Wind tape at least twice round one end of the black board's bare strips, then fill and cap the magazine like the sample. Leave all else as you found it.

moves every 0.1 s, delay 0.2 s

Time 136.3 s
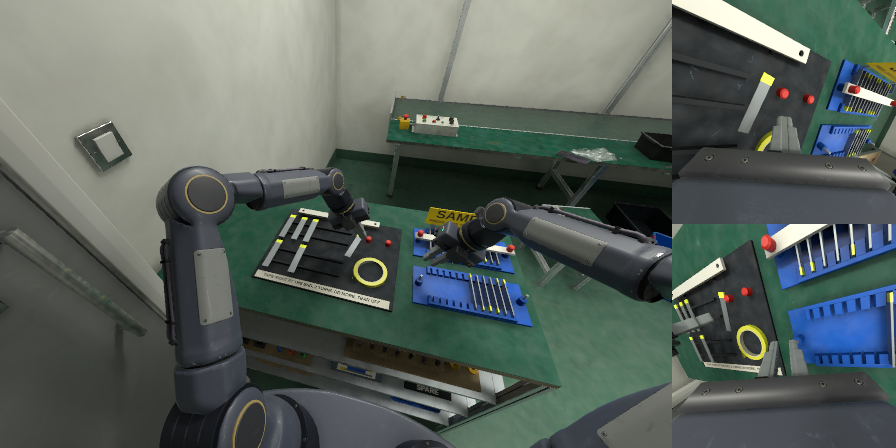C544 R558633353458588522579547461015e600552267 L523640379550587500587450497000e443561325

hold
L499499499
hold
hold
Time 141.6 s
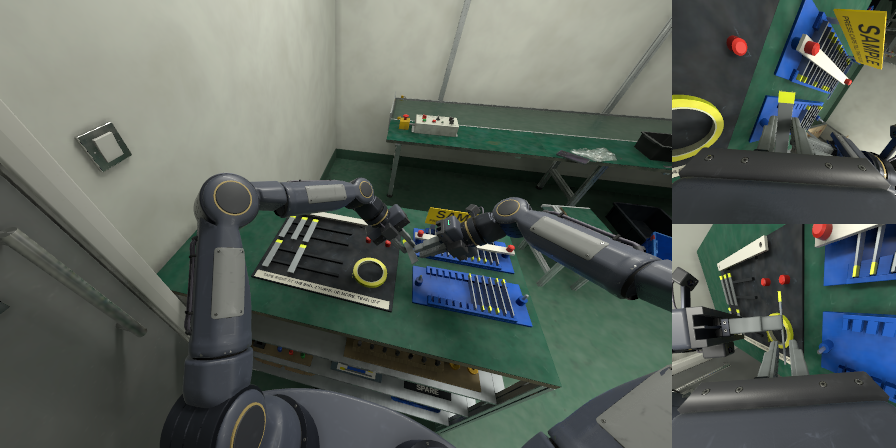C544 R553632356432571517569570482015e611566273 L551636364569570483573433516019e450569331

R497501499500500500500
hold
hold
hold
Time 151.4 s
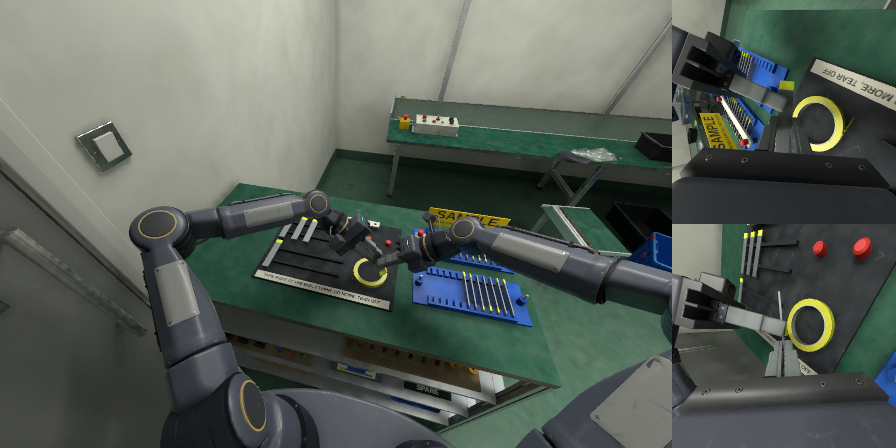C544 R528636350428567518569571517002e609568278 L527636356572567483431571485019e415587330

R502499499 L498499500
R511503496499502497500 L492495503498497502500
R525508493498504492500 L485493507495492504500
R544509487497507483500e492475477 L478497515487480510500
R559507483496511475500 L473504523480468515500
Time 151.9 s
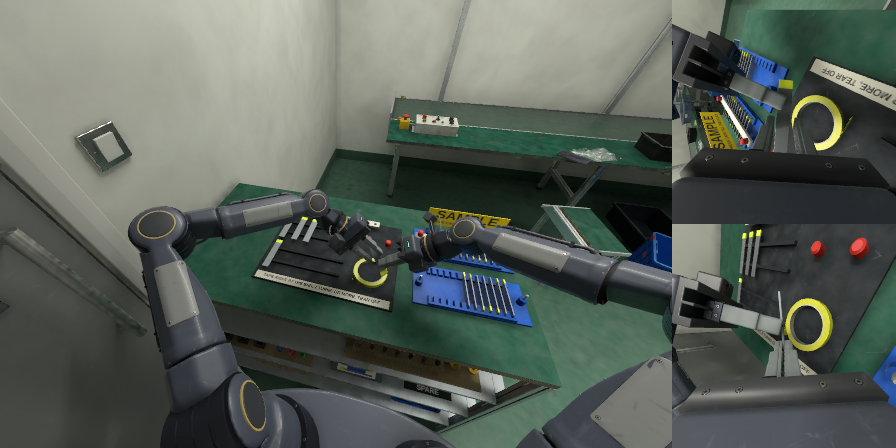C544 R528636350428567518569570516002e609567277 L526636356572567483431571485027e414587330

R569505480496514470500 L471508527477459518500
R571505479496515469500 L470509528477456517500
R569504480497515471500 L470508528479455514500
R565502482498514472500 L469508529481454513500
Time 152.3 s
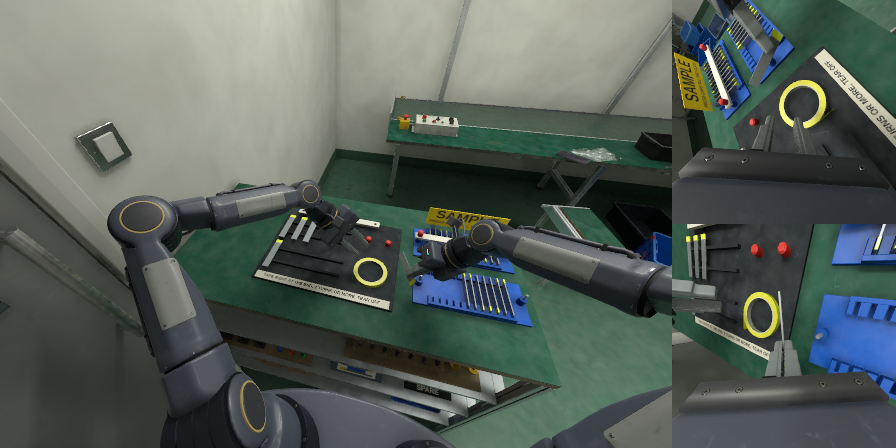C544 R551640344456587522589545501002e603553265 L515636365564577493435548441027e416575324

R550501486499511478500 L470508528483453511500e517480493
R535500490499508484500 L470508529485451510500e519483495
R520500494499505491500 L470508528487451508500
R511500496500502495500 L469507528489449507500
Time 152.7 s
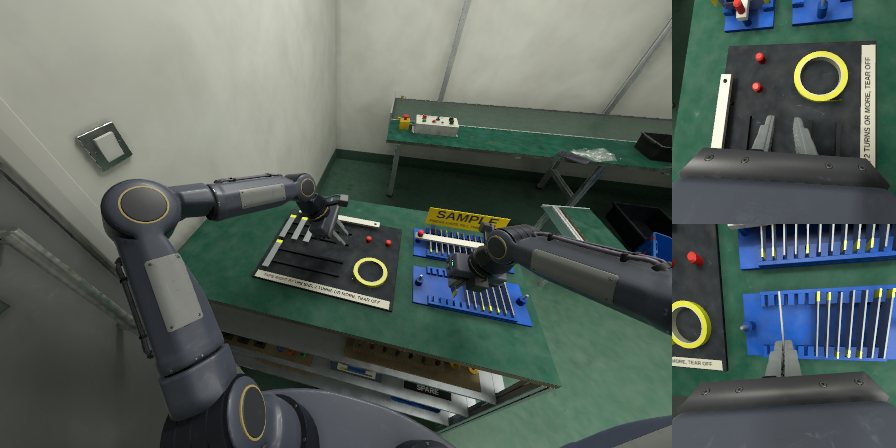C544 R577641337495597524598509482002e593544256 L503640377549587507483517403027e423564320

R505500497500501498500 L470506527492449505500
R502499498 L471506527494450503500
L471506527496450501500
L472506524498454500500
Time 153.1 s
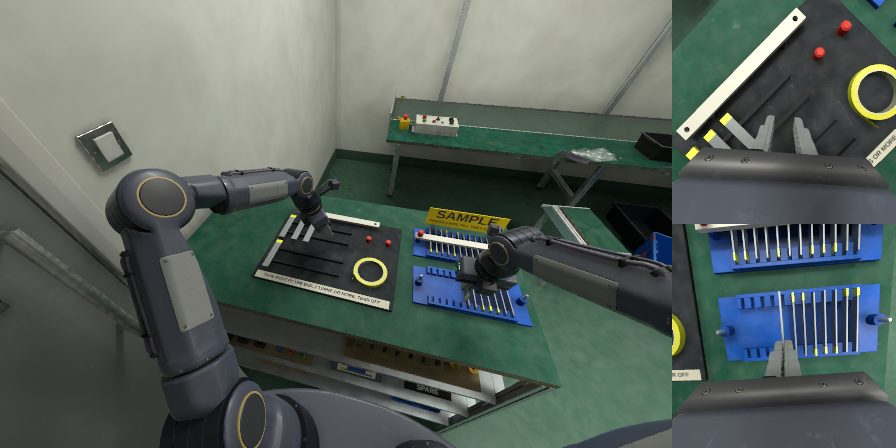C544 R583642335505597524597501478002e592543255 L490643389530593520550503413027e431558318

L478504519500464500500
L486502512501476499500
L492501506501486499500
L495500503501492500500
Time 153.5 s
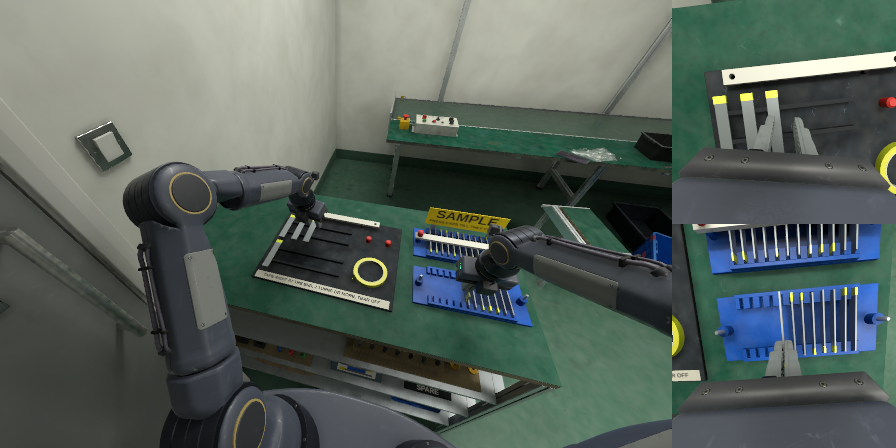C544 R583641335505597523597500477002e592543255 L480646398515594530589500455027e439556319

hold
L499500500500498500500
L499500499500499500500
hold
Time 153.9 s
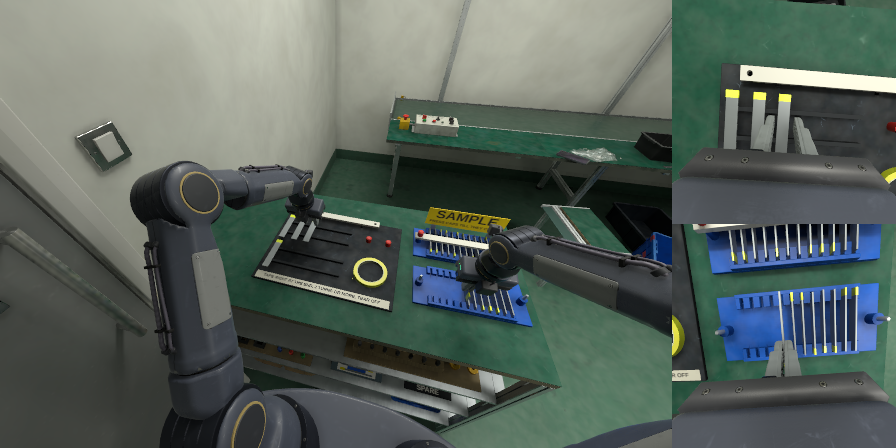C544 R583641335505597524597501477002e592543255 L477646401509594533596500473027e441555319

L500499499
hold
R500500499500500499500
R500505499
R499510499
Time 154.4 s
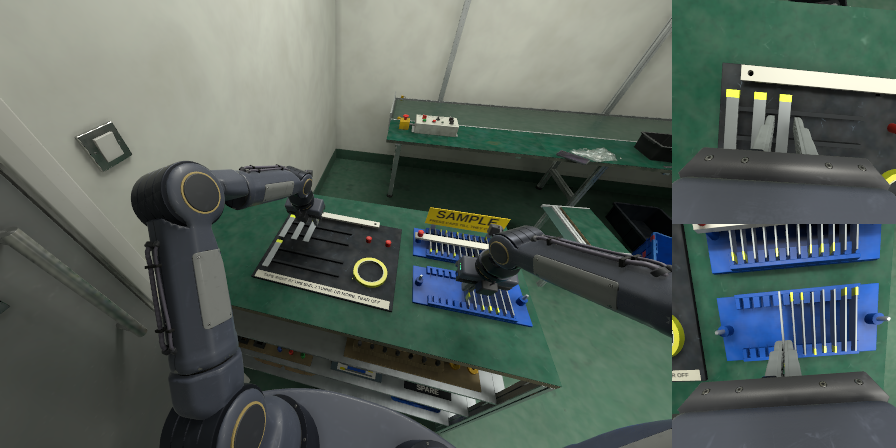C544 R583641335505597524597501477002e592543255 L477646402509594533596500474027e442555319

R500514500
R500514501500500500500
R500514502499500500500
R501512503
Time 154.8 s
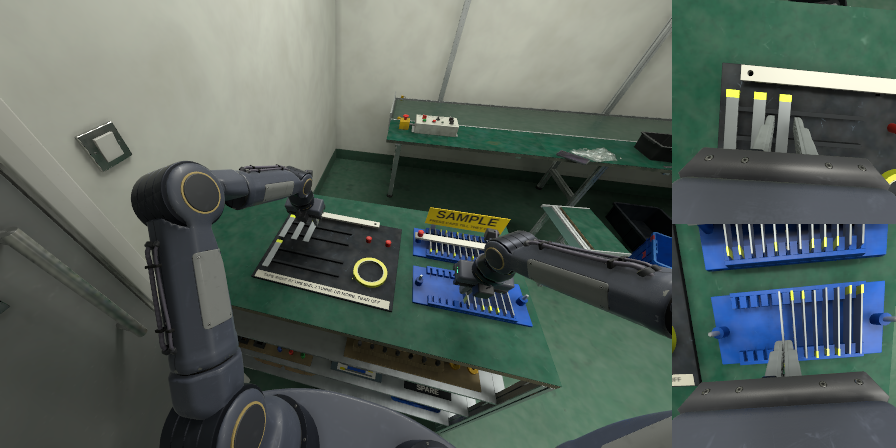C544 R583646335506597523597500477002e592544258 L477646402509594533596500474027e442555319

R501509503
R501505502 L500500499
R500504500503500500500 L500506498
R500505499506500499500 L500514498
